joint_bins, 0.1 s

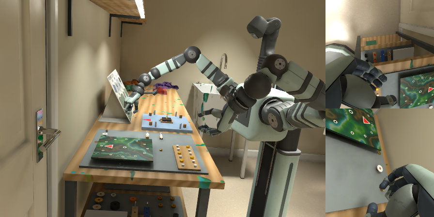R joints 136 18 -13 83 -31 -25 -38, 595 -292 103, 0 1 -100, 82 57 0, 17, tips 14 18 90, 14 59 91, 6 36 61, -9 34 54. L joints 160 72 48 95 78 -42 67, 468 341 265, 57 -79 -24, 14 -19 97, 25, tips 12 -20 105, 18 -58 105, 3 -58 106, -10 -58 102. Torso joints 622. Base. Camera 801 1103 500, -25 -94 -24, -97 24 9

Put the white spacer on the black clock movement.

120 121 136 115 139 129 145 71 128 128 128 128 128 128 128 128 128 128 128 128 128 128 128 128 128 128 128 80 128 128 128 128 128 128 128 128 128 128 128 128 128 128 128 128
